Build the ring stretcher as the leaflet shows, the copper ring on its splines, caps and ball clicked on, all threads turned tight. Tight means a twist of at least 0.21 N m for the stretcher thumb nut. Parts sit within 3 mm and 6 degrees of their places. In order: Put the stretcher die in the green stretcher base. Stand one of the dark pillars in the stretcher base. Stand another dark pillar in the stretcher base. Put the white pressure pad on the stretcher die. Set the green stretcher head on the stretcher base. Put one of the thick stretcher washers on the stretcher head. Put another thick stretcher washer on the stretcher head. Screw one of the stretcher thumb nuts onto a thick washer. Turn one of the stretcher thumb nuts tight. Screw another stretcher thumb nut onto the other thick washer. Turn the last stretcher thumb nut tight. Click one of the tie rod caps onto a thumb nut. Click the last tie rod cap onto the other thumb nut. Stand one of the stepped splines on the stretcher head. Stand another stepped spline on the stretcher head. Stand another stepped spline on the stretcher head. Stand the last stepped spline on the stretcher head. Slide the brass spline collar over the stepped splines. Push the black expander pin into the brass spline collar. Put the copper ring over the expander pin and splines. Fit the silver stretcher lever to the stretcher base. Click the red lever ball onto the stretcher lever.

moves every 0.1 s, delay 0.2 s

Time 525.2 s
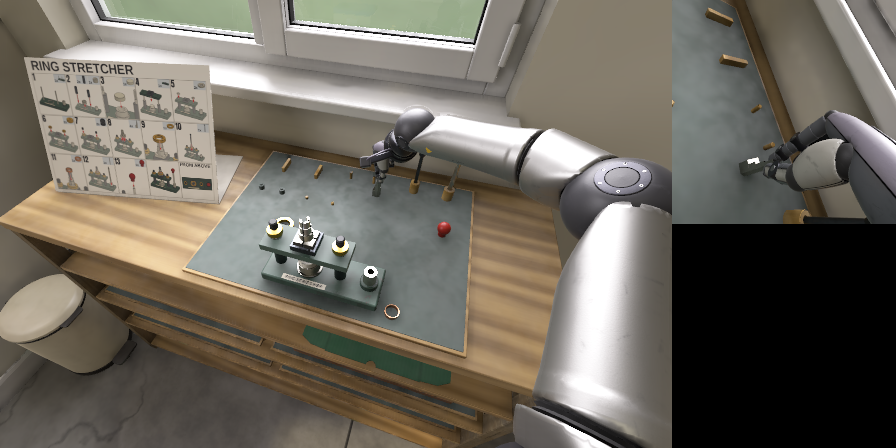C549 R525621387500600500480500598000t513533605i514545606m506537558r492534552e567559302 E488549

R499492499m500501499r500501498
R498486497
R492480490500499500500
R486477482
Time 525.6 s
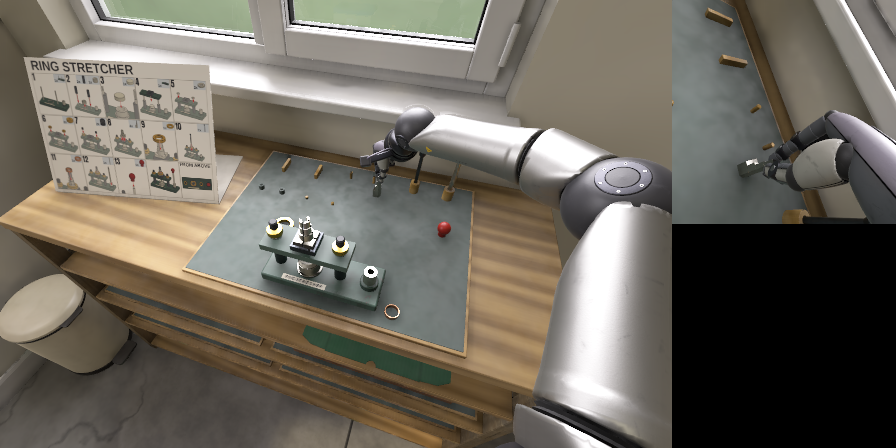C549 R525620387500600500480500598000t513533605i514545606m506537556r492534550e567559301 E488549

R477472471499498500500
R471467462499497500500
R465463455499497500500
R462461451499497500500
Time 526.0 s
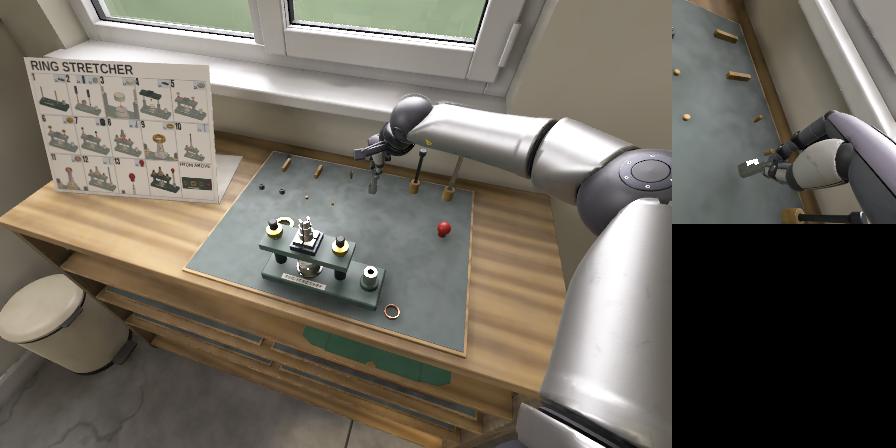C549 R520613382500600500478500598000t513533605i514545606m506537556r492535549e568555299 E488549

R460460449498496500500
R459461448498496500500
R459461448498496500500
R459462448498496500500
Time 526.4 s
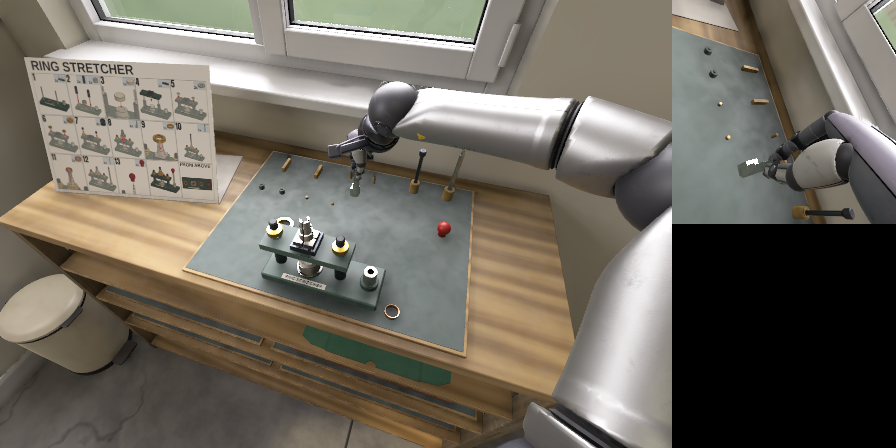C549 R508601367500600499474501597000t513533605i514545606m506537556r492535549e569547294 E488549

R459462448499496500500
R460464449499496500500
R464468453499497500500
R469473460498497500500
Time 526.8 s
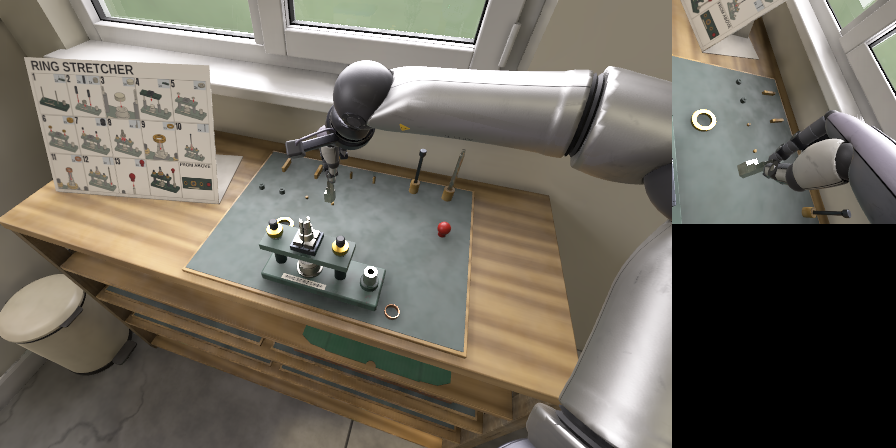C549 R495589351500600497470502595000t513533605i514545606m506537556r492535549e567539290 E488549

R476482470
R484493480
R491507489
R495520495
